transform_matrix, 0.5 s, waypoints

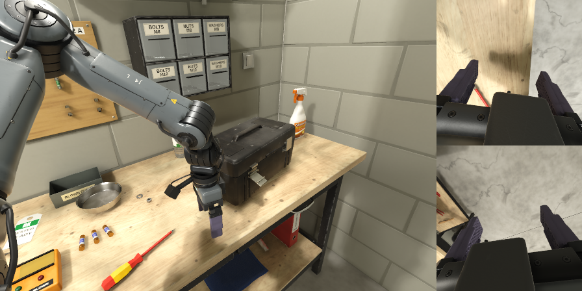R 428 -345 423, 0 0 -100, 0 -100 0, 94. L 368 480 82, 0 0 -100, 0 -100 0, 94. Base. Camera 251 58 516, 31 84 -44, 93 -37 -6
right matrix: 1.000 0.000 0.001 0.428 0.000 -1.000 0.001 -0.345 0.001 -0.001 -1.000 0.423; gripper: 0.094
left matrix: 1.000 0.000 -0.002 0.368 0.000 -1.000 0.000 0.480 -0.002 0.000 -1.000 0.082; gripper: 0.094
base: 0.000 0.000 0.000

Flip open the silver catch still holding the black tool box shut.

right matrix: 1.000 0.000 0.000 0.428 0.000 -1.000 0.000 -0.345 0.000 0.000 -1.000 0.423
left matrix: 1.000 0.000 -0.001 0.368 0.000 -1.000 0.000 0.480 -0.001 0.000 -1.000 0.082
base: 0.025 0.061 -0.295
